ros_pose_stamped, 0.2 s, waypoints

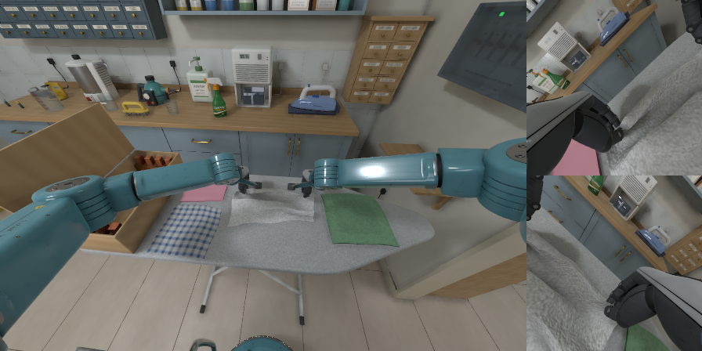R 574 -102 913, 1 0 -100, 100 1 1, 0, tips 16 42 122, 20 55 124, 4 55 123. L 569 124 912, 1 0 -100, -100 -1 -1, 0, tips 16 -43 121, 21 -57 124, 4 -56 124. Base. Head 6 43. Camera 141 8 1397, 73 7 -68, 10 -99 0
right_pose: {position: {x: 0.5739, y: -0.1019, z: 0.9134}, orientation: {x: 0.705, y: 0.709, z: 0.004, w: 0.002}}
right_gripper: {position: 0.0000}
right_thumb: {thumb_x: 0.0160, thumb_y: 0.0416, thumb_z: 0.1223}
right_index: {index_x: 0.0205, index_y: 0.0552, index_z: 0.1244}
right_middle: {middle_x: 0.0041, middle_y: 0.0545, middle_z: 0.1231}
left_pose: {position: {x: 0.5695, y: 0.1239, z: 0.9118}, orientation: {x: -0.710, y: 0.704, z: -0.004, w: 0.001}}
left_gripper: {position: 0.0000}
left_thumb: {thumb_x: 0.0160, thumb_y: -0.0431, thumb_z: 0.1214}
left_index: {index_x: 0.0211, index_y: -0.0567, index_z: 0.1237}
left_middle: {middle_x: 0.0039, middle_y: -0.0555, middle_z: 0.1236}
base: {forward: 0.0000, left: 0.0000, turn_left: 0.000}
head: {pan: 0.101, tilt: 0.752}

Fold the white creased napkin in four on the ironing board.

right_pose: {position: {x: 0.5736, y: -0.1020, z: 0.9263}, orientation: {x: 0.705, y: 0.709, z: 0.003, w: 0.002}}
right_thumb: {thumb_x: 0.0172, thumb_y: 0.0541, thumb_z: 0.1172}
right_index: {index_x: 0.0198, index_y: 0.0443, index_z: 0.1202}
right_middle: {middle_x: 0.0042, middle_y: 0.0521, middle_z: 0.1227}
left_pose: {position: {x: 0.5694, y: 0.1237, z: 0.9254}, orientation: {x: -0.710, y: 0.704, z: -0.004, w: 0.001}}
left_thumb: {thumb_x: 0.0169, thumb_y: -0.0530, thumb_z: 0.1174}
left_index: {index_x: 0.0205, index_y: -0.0490, index_z: 0.1205}
left_middle: {middle_x: 0.0042, middle_y: -0.0522, middle_z: 0.1221}
base: {forward: 0.0001, left: 0.0003, turn_left: 0.000}
